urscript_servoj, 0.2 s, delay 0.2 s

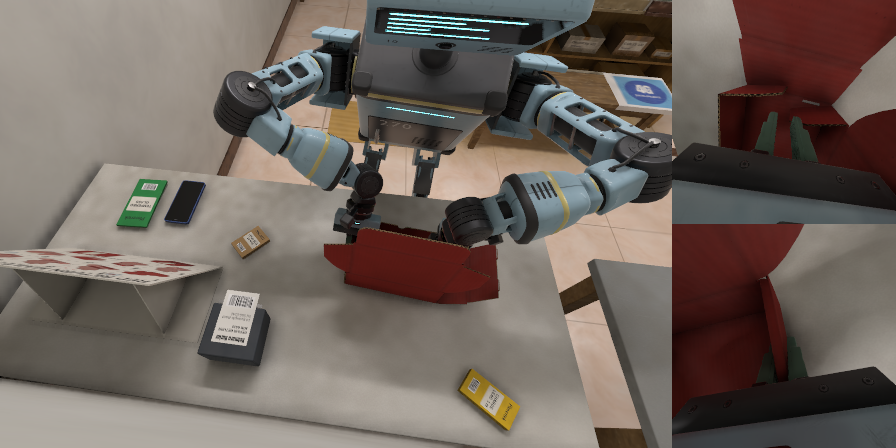R joints 142 23 -125 126 -128 68 -65, 493 -98 26, 56 0 -83, -1 -100 -1, 11. L joints 142 27 -113 103 -72 75 -20, 483 111 73, -7 0 -100, 100 0 -7, 20. Torso joints 319. Base. Camera 859 -67 770, -52 -10 -85, -22 98 1
servoj([2.4813, 0.4085, -2.1792, 2.1997, -2.2256, 1.1835, -1.1326]) # right
rq_move(231) # right
servoj([2.4738, 0.4769, -1.9649, 1.8040, -1.2621, 1.3091, -0.3550]) # left
rq_move(210) # left
set_torso([0.319])
set_base([0.000, 0.000, 0.0000])

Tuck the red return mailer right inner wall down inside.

servoj([2.4433, 0.4040, -2.2082, 2.1911, -2.3040, 1.1822, -1.1065]) # right
rq_move(211) # right
servoj([2.4690, 0.4755, -1.9650, 1.7938, -1.2574, 1.3121, -0.3651]) # left
set_base([0.000, 0.000, 0.0001])
